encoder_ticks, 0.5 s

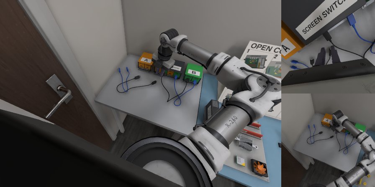R joints 39 94 -92 100 -86 83 -98, 755 117 63, 4 7 -100, -36 -93 -8, 19. Torso joints 555. Camera 238 27 574, 54 22 -81, 37 -93 0
2490,3120,1005,3188,1066,2991,935,19,555

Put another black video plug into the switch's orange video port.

2534,3106,1003,3286,1021,2929,1156,19,555
